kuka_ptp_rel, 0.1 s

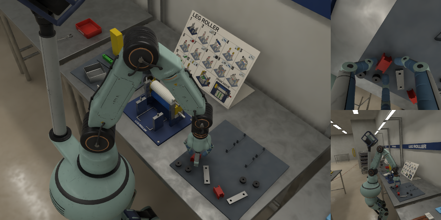R joints 37 14 131 11 29 34, 266 -216 901, 0 0 -100, 17 -99 0, 45, tips 0 -31 147, 27 15 146, -27 15 146. Torso joints 257. Base. Camera -339 -729 2076, 43 50 -75, 76 -65 0

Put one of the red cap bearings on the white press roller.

PTP_REL {A1 -0.07, A2 0.29, A3 0.04, A4 0.10, A5 -0.34, A6 -0.06}
GRIP(45.8)
